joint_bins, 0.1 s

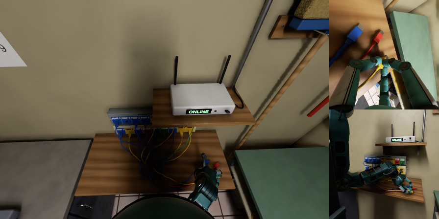R joints 44 -12 116 21 -69 72, 347 -274 921, 23 -69 -68, -72 -60 36, 7, tips 0 -16 152, 3 2 150, -14 8 152. Torso joints 779. Base. Camera 110 -2 1678, 68 -2 -73, -3 -100 0

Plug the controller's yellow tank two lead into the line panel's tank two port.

129 128 132 128 123 129 0 128 128 128 129 128 128 128 127 128 128 128 128 128
